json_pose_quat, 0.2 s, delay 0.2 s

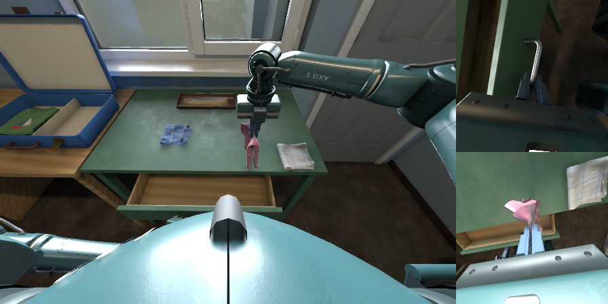R 482 -80 916, 0 0 -100, 0 -100 0, 3. L 276 113 670, 57 -39 -73, -78 2 -62, 10. Base. Head 0 50. Camera 107 0 1268, 65 0 -76, 0 -100 0
{"right": {"position": [0.482, -0.080, 0.916], "rotation": [0.000, 1.000, 0.001, -0.002], "gripper": 0.003}, "left": {"position": [0.276, 0.113, 0.670], "rotation": [0.098, -0.604, 0.706, -0.357], "gripper": 0.010}, "base": [0.000, 0.000, 0.000], "head": [0.001, 0.869]}

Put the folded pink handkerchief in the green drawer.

{"right": {"position": [0.481, -0.080, 0.918], "gripper": 0.004}, "left": {"position": [0.265, 0.111, 0.669], "rotation": [0.084, -0.606, 0.708, -0.353], "gripper": 0.000}}
